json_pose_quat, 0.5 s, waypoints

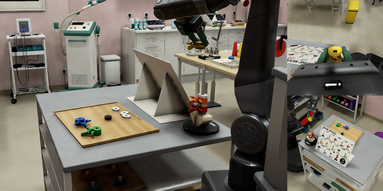R 470 72 358, 32 -56 -77, -87 -50 0, 46. Base. Camera -787 415 528, 95 -9 -29, -10 -100 0
{"arm": {"position": [0.470, 0.072, 0.358], "rotation": [0.170, 0.813, -0.472, 0.296], "gripper": 0.046}, "base": [0.000, 0.000, 0.000]}

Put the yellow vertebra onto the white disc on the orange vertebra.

{"arm": {"position": [0.461, 0.054, 0.304], "rotation": [0.196, 0.769, -0.539, 0.281], "gripper": 0.036}}
